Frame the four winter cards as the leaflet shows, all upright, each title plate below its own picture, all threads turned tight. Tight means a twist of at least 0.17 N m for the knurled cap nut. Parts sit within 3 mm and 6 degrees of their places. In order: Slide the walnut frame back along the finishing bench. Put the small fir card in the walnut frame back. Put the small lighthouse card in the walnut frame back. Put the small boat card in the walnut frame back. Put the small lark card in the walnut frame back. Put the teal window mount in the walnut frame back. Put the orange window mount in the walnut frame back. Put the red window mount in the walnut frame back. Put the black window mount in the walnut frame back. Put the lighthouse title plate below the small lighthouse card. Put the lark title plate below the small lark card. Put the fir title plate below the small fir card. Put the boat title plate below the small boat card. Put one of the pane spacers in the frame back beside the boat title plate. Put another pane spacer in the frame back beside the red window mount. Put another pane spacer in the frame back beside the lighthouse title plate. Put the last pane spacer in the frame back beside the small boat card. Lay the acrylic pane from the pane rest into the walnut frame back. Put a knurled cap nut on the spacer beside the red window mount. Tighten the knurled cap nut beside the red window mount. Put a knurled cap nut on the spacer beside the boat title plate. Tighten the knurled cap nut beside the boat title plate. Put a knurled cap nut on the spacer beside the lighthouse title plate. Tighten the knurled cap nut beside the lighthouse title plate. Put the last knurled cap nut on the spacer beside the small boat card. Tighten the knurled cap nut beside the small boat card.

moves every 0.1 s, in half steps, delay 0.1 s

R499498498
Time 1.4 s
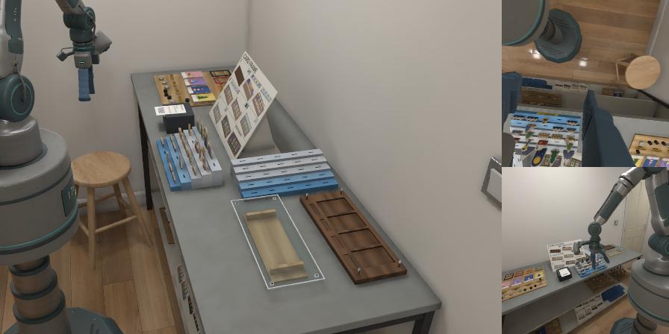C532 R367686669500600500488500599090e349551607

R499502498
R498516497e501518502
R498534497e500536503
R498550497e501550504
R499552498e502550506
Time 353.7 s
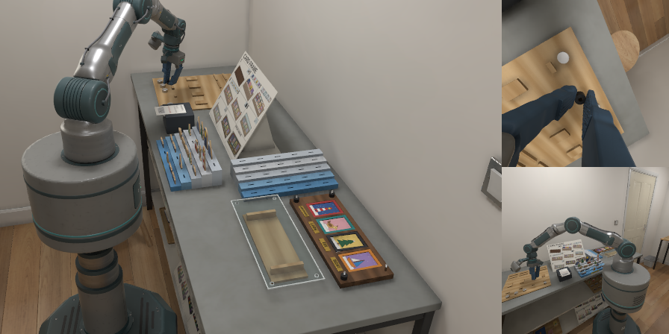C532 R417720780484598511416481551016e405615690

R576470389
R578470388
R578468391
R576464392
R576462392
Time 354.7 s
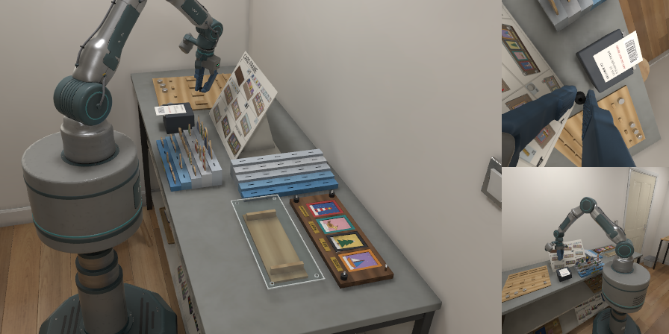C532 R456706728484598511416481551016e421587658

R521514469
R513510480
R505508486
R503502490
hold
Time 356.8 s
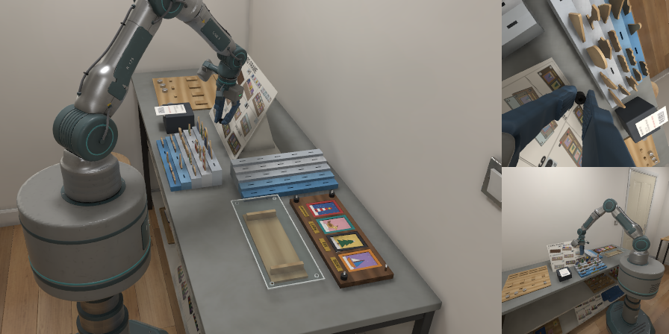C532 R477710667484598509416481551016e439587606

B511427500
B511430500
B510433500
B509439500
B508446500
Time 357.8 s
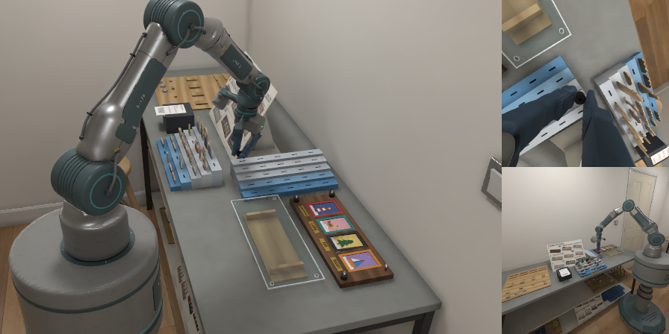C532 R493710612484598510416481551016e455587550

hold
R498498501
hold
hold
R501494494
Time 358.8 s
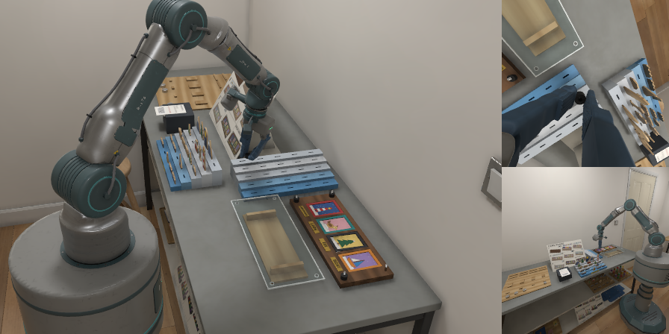C532 R504706601484598510418481554016e460586541

R594516406500512500500
R593526404500512500500
R594528406499514498500
R593528404499516498500
R594526406499518498500
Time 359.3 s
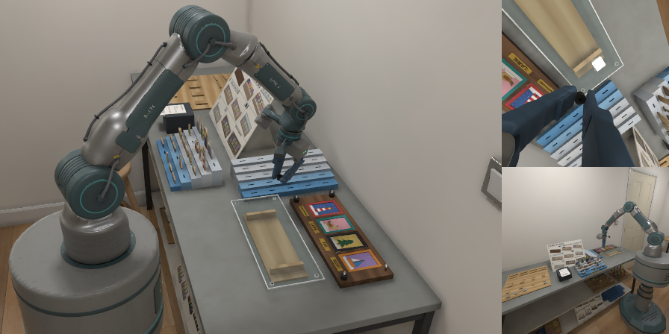C532 R526712580485598512424480562016e471589533

R594524403499518498500
R596520404500518497500
R597514403500518497500
R597510403499518498500
R597506403499518498500
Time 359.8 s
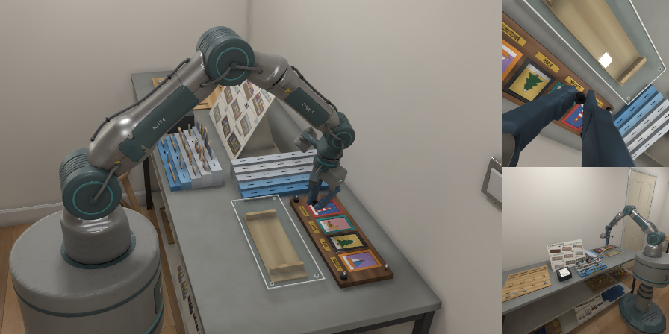C532 R551717556487598515435480573016e485597522

R596506404499516498500
R596504404499516498500
R596506404499514498500
R596512404499512498500
R591520408500510497500
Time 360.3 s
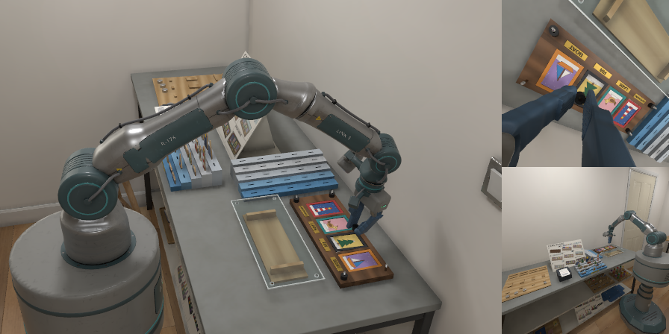C532 R578720530489598516446480582016e501614507

R576528425500508497500
R558530444499506498500
R536528465
R521524479
R512516489
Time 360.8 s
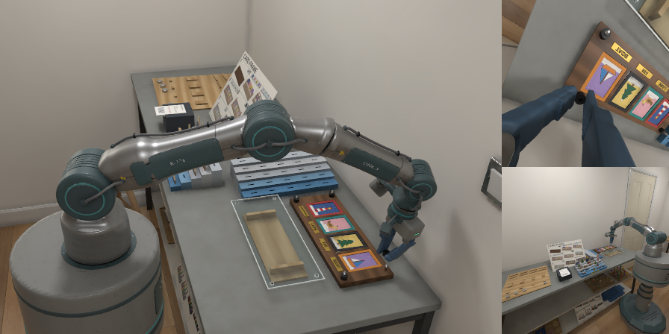C532 R592726517489598516450480584016e508629501

R505510494
hold
R499500498
hold
hold
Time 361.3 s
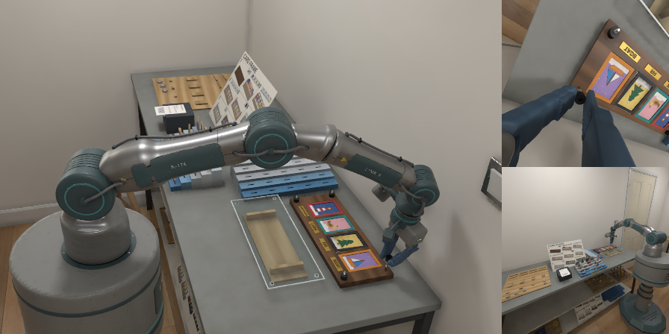C532 R593729516490598516450481584016e510633500

hold
hold
hold
R495496504
hold
hold
R497498500
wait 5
R496506501502500499500
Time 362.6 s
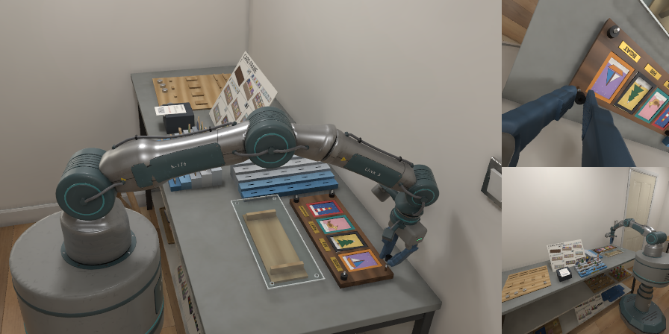C532 R593729516490598516449481584016e510633500

R494516502
R493518500
R496514501
R497510500
R497508500
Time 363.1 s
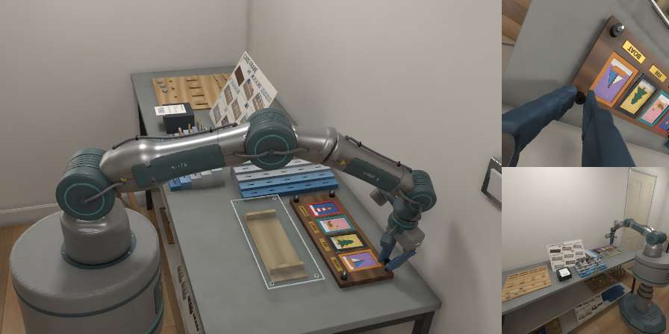C532 R592733516490598517449481584016e510634500

hold
hold
hold
R498508501
R498518501
R496520501
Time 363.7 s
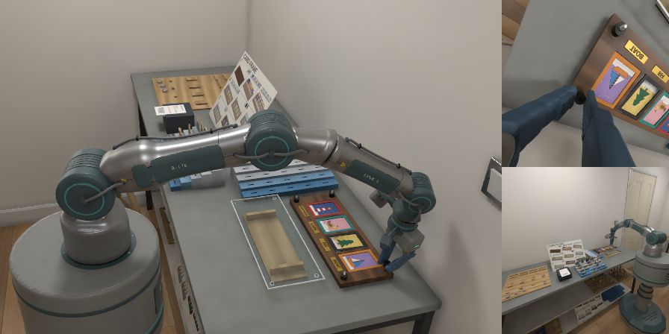C532 R593734516490598517449481584016e510635500

R496512501
R497504500
hold
R497498500
hold
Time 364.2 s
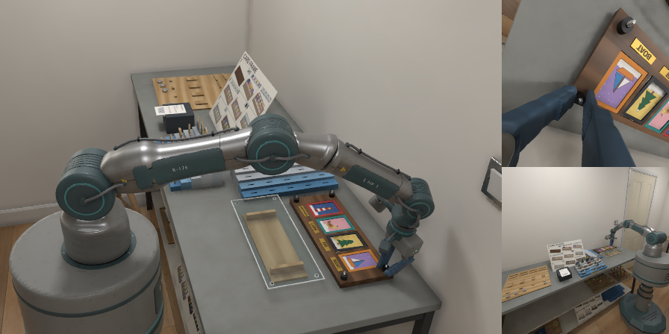C532 R592738516490598517449481584016e511637500

hold
R498496501500502500505
hold
R497498500
hold
R496488501
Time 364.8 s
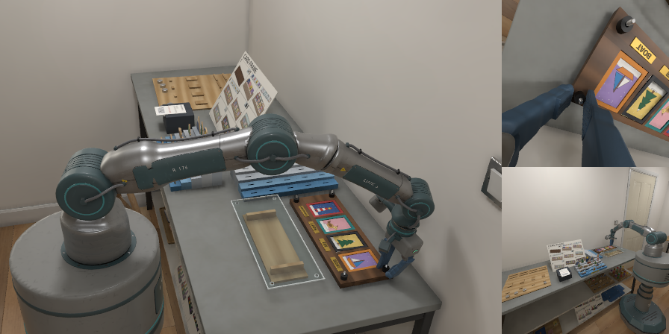C532 R593738516490598517450480584021e511637500

R495472504
R495460504
R495460504
R498468501
R497478500
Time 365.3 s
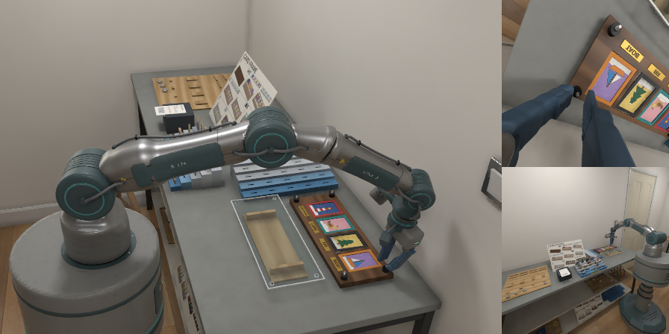C532 R592731517491598517450481584021e510633500

R497486500
hold
hold
hold
B500499500
B501491500
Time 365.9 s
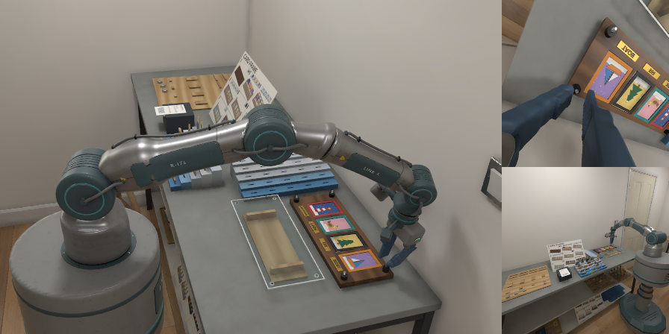C532 R592729517490598517450480584021e509632500

B503477500
B506461500
B507450500
B508443500
B508443499
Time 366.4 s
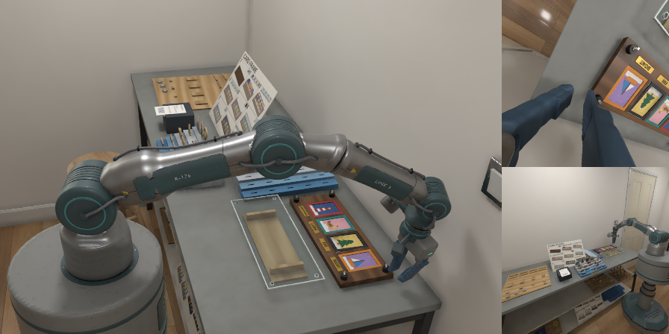C532 R597729501490598517450481585021e513632487

B508448499
B506460500
B503476500
hold
hold
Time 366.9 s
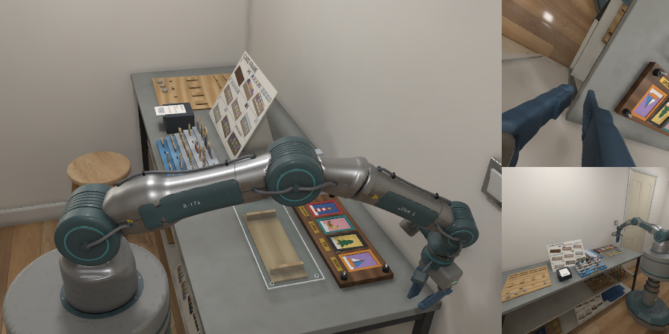C532 R602729481490598517450480584021e519632465

hold
hold
hold
hold
hold
R481480502502500503500
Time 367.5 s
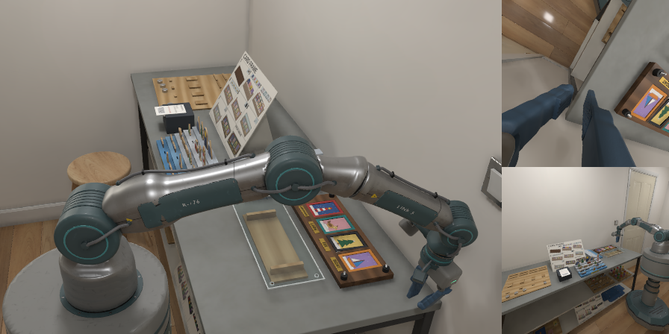C532 R602729481490598517450480585021e519632465

R461464505508500507500
R424450510517500515500
R392450517528500524503
R369458522543502533500
R359470527556506538500
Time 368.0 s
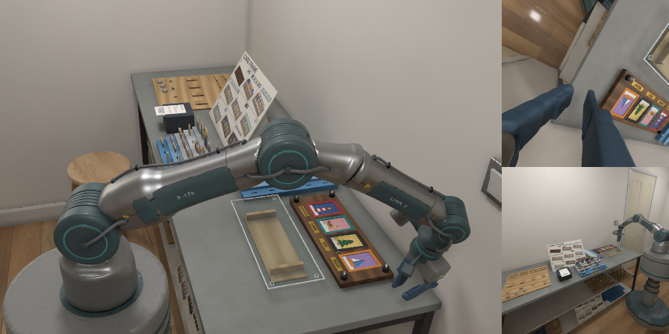C532 R589721483481594527453467582021e514620462

R358474528569514541500
R362466527575522536500
R368458525571528527500
R376460522557530519500
R393476518540524513500
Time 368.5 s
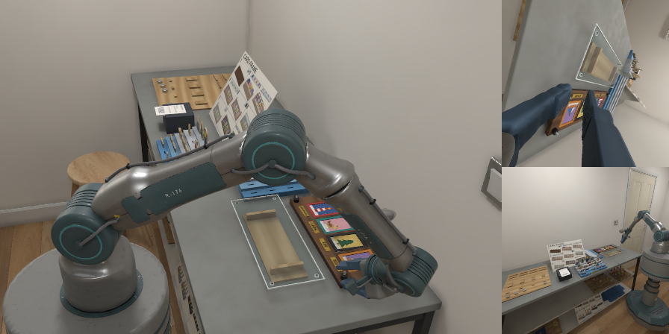C532 R552712490468554578481416550024e507608447

R415496514526516508500
R442510509514508505500
R462514506507504502500
R476512505503502500500
R482510503
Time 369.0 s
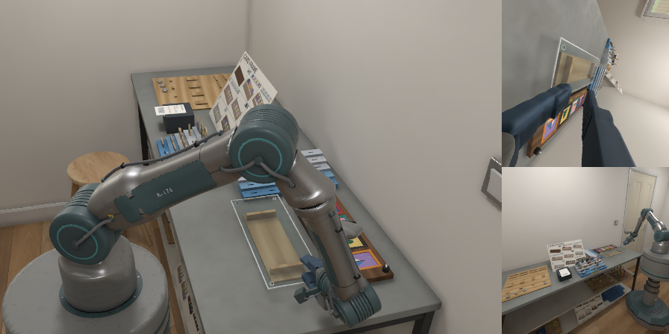C532 R536713492475538589490408537024e505606443

hold
hold
hold
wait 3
R500498503
hold
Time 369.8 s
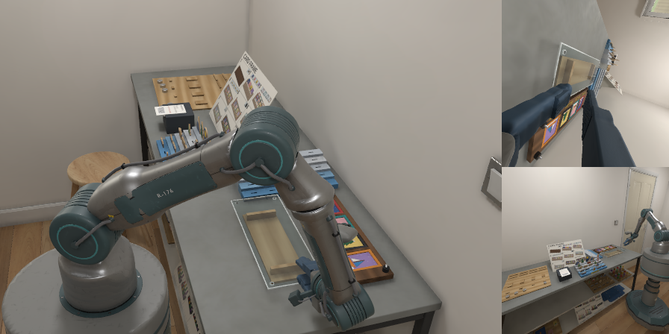C532 R534714492475538589490407536024e505606443

hold
hold
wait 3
R495516506
R492534513
R492552519
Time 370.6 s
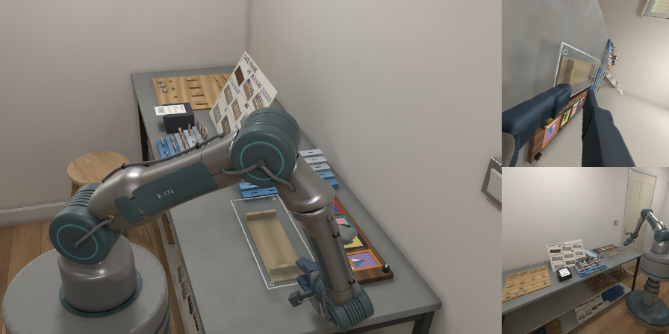C532 R534716493475538589490407536024e506607443

R492558519500500500500
R490562520
R490558520
R491544524
R489530528
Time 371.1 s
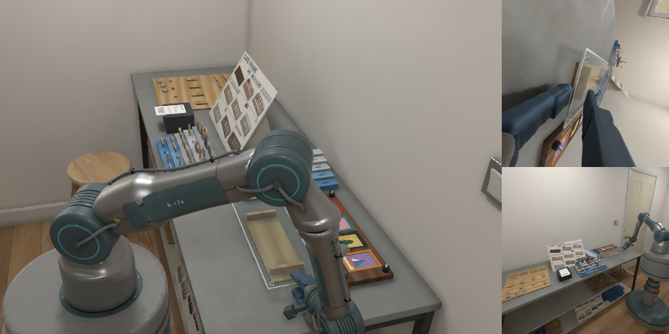C532 R533731498475537589490407536024e512618445

R489512531
R488504534
R490498530
R489498528
R491498522
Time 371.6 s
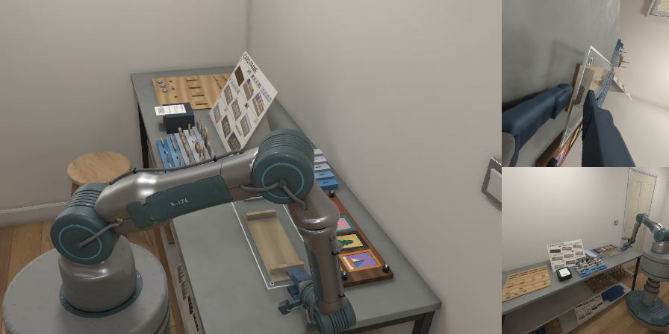C532 R530734505475538589490407536024e514620450

R495496516501500502500
R499486508508500504500
R498476504515500503500
R497466500524500505500
R497460500526500505500
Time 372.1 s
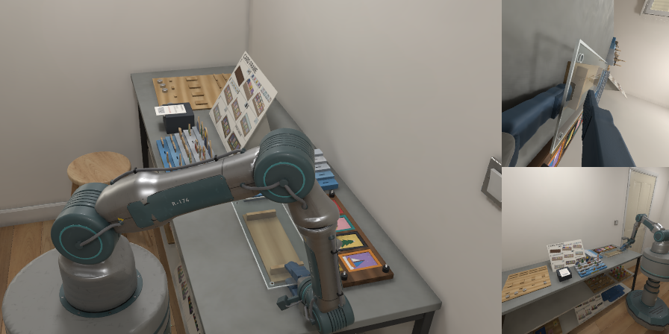C532 R530731508474531592492405530024e515621451

R498466501522500506500
R498474501516500505500
R498484501510500503500
R498490501506500501500
R498494501503500500500
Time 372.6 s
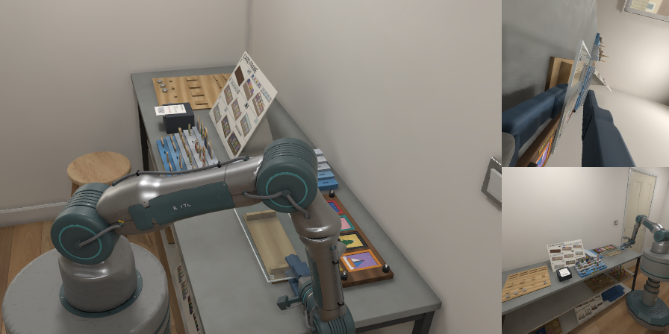C532 R530725508473516595496401516025e516625449

hold
hold
R498496501500500500475
hold
hold
hold
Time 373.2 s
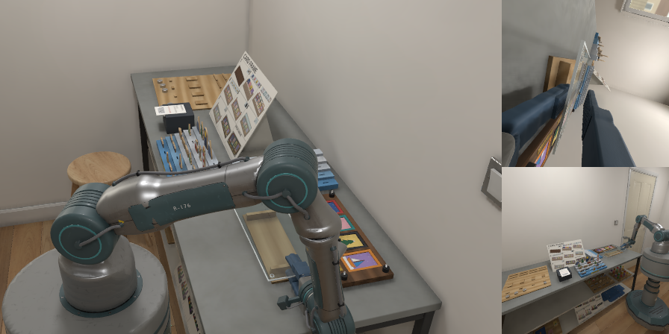C532 R530724508473515595496401515006e516625449

hold
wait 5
R497482500
R497466500
R498458501
R498462501
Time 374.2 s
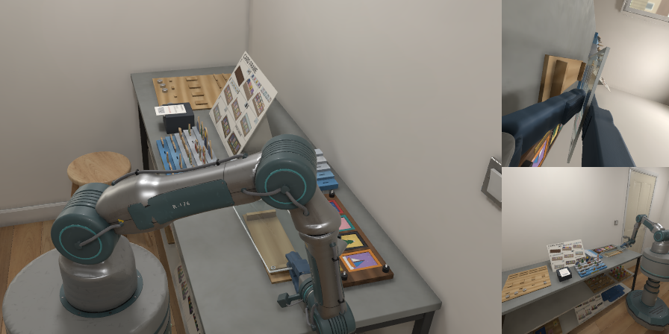C532 R530722508473516595496401516002e515622449

R498472501
R498478501
R498488501504500502500
hold
hold
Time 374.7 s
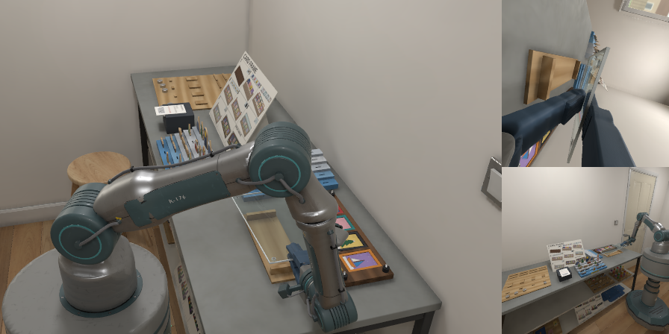C532 R530716508473516595496401515002e513617450

R512482503
R530466507
R562458516
R585464523
R603482527
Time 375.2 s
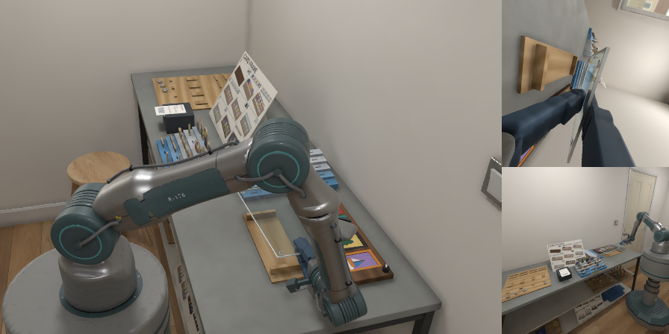C532 R536711509473516595496401515002e512616451

R609500528
R611510526
R606510527
R592514525
R576518520
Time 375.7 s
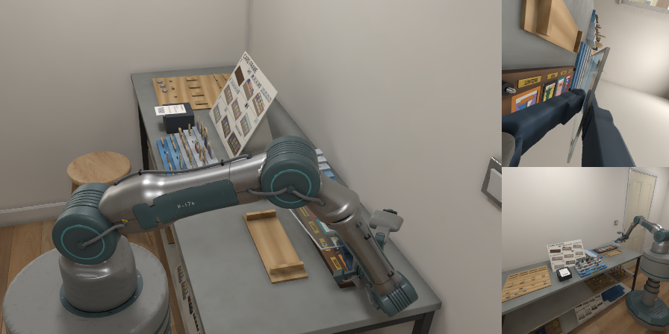C532 R563710516472516595496401515003e518629456

R551520514
R532518509502502499500
R516514505
R510510503
hold
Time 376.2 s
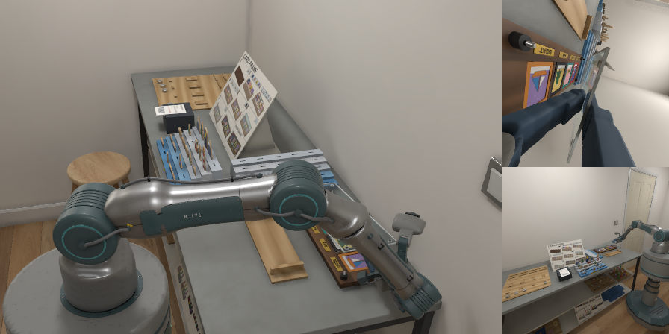C532 R576715520473516595496401515003e522642458

hold
hold
hold
hold
R497496500
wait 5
R496500498
R495502496
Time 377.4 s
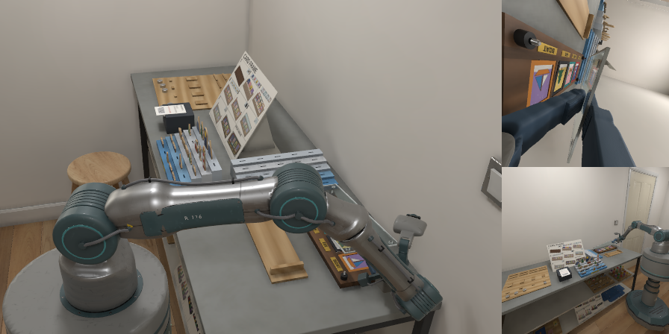C532 R577716520473516595496401516003e522643458

R495504496
R496502498
R497500500
hold
hold
R498502501
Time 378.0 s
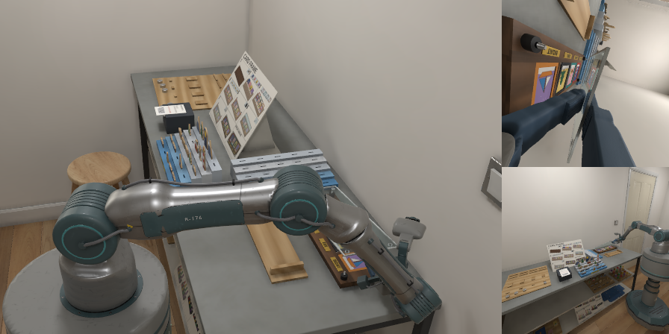C532 R576718519473516595496401516003e522644458

R497506502
R497510502
R496508501
R497510500
R497506500
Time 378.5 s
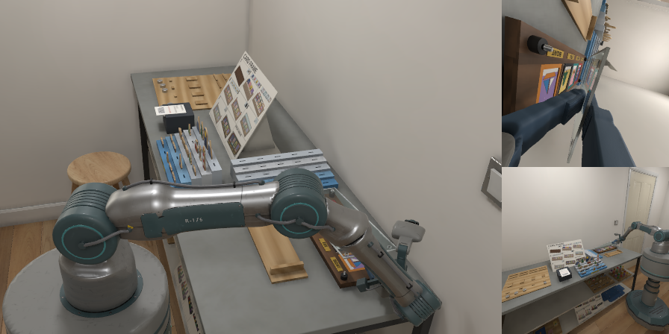C532 R576720519473516595496401515003e523646458

R498502501
hold
hold
hold
R497496500500500500510
R497496500500500500507
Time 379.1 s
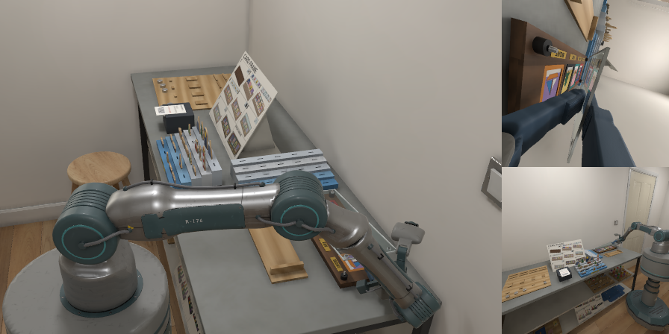C532 R576721519473516595496401515003e523647458

hold
hold
hold
hold
hold
hold
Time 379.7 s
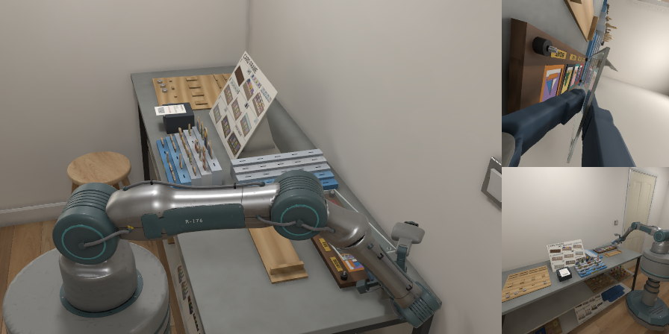C532 R576721519473516595496401516006e523647458

R497498502
hold
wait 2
R498500497499500498500
R500504490493500498500
R502510483488500497500
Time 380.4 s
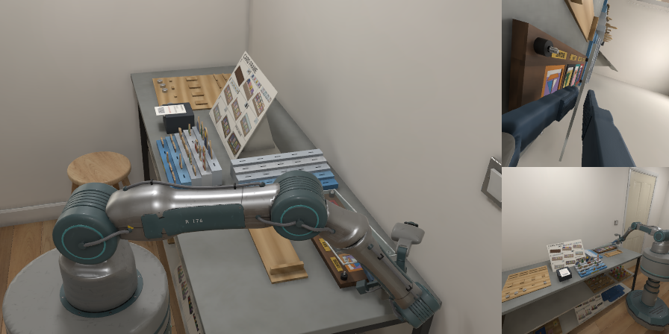C532 R576722519473517595495401516014e523647458

R505512481485498497500
R505516481484498495500
R502518483484500495500
R499516486488500497500
R500512487490500497500
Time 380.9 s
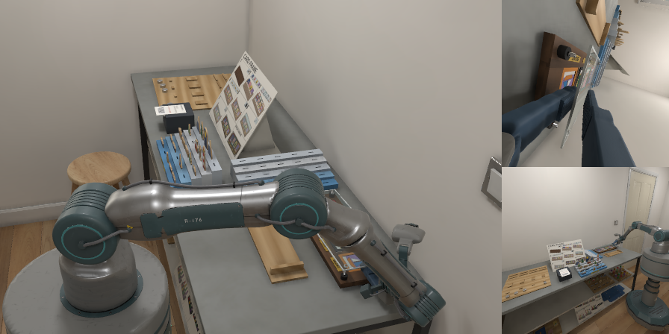C532 R578726514473530592492404528014e522645457

R502510489
R500508490496500498500
R500510487496500498500
R502508486
R500506487
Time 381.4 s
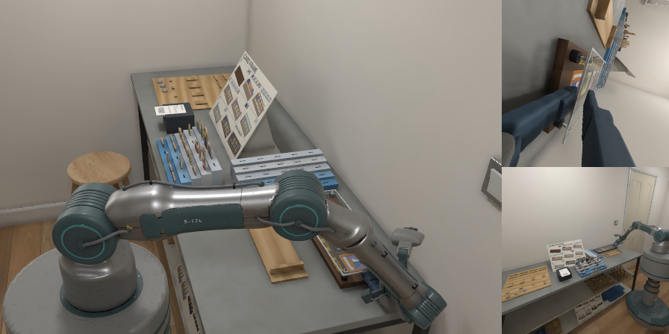C532 R578730512474534590490406533014e522646456

R502504489
R502502486
R502500486
R500498487
R500498490
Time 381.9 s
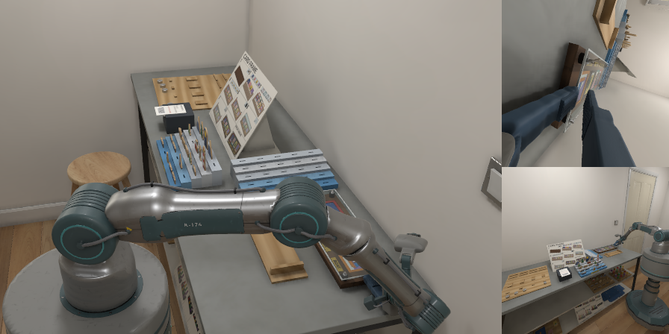C532 R579731508474534590490406533013e523648454

R500500493
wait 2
R498496501
hold
R497494500500500500516
R498480497
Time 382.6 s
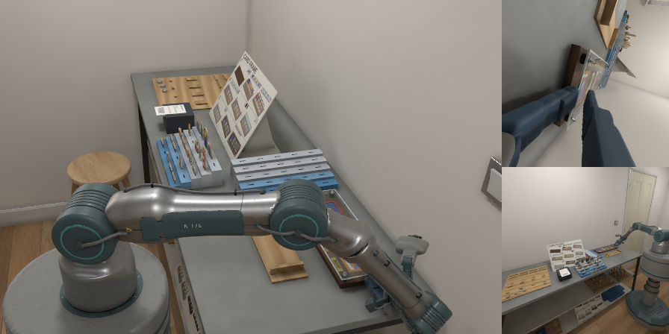C532 R580731507474534590490406533013e523649453

R500462493
R501434494
R498416497
R497412500
R497422500
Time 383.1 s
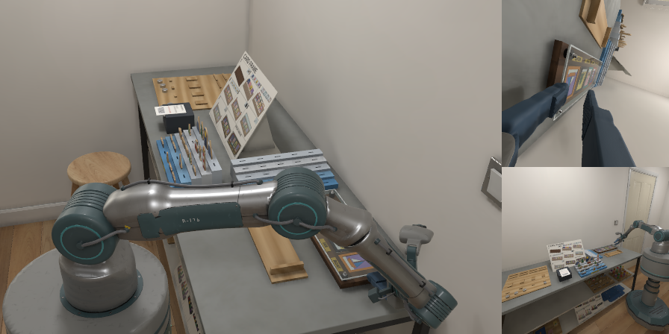C532 R580720506474534590490406533029e521640452

R498442501
R498458501
R497474502
R498480501500500500500
hold
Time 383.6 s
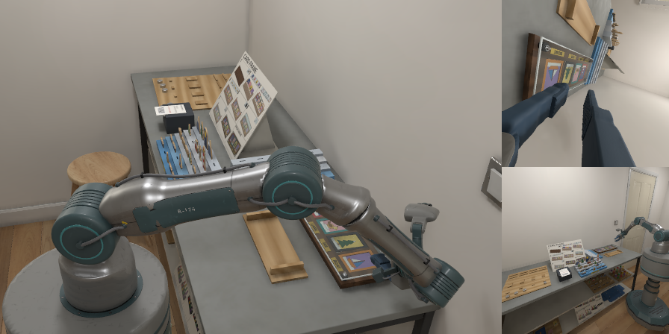C532 R580706506474534590490406533029e518630452

hold
hold
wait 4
B500501500
B499506500
B498513500
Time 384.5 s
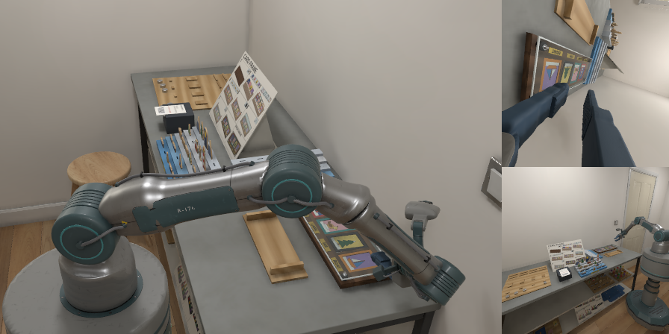C532 R580706506474534590491406533029e518630453

B497521500
B496528500
B495535500
B494541500
B493547500
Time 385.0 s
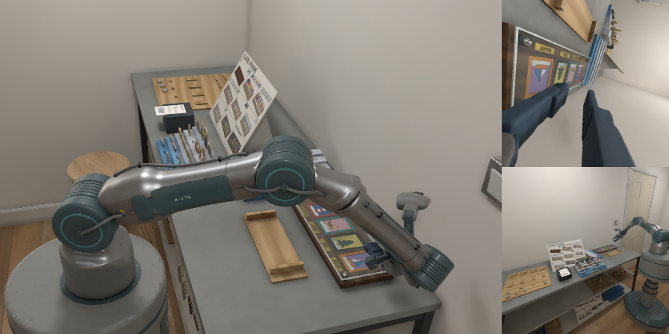C532 R577706516474534590491406533029e515630463

B492553500
B492559500
B491564500
B490567500
B490571500
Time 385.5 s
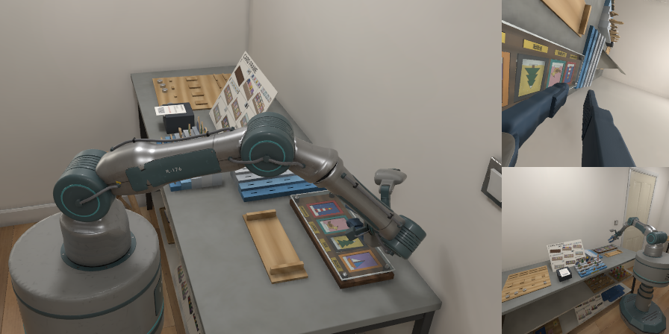C532 R570706543474534590491406533029e508630490

B490574500
B489576500
B488577500
R496496501 B489578500
B489578500
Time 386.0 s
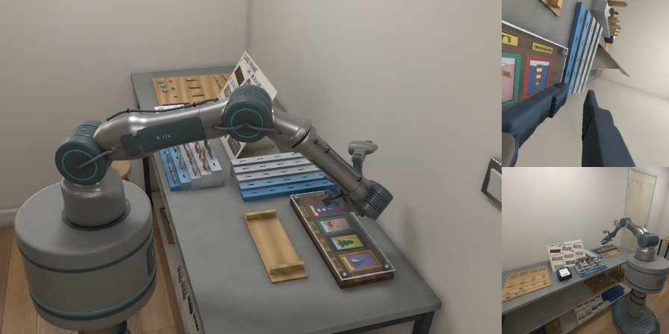C532 R559706579474534590491406533029e497630526

B489577500
B489576500
B489574501
B490571501
B490567500
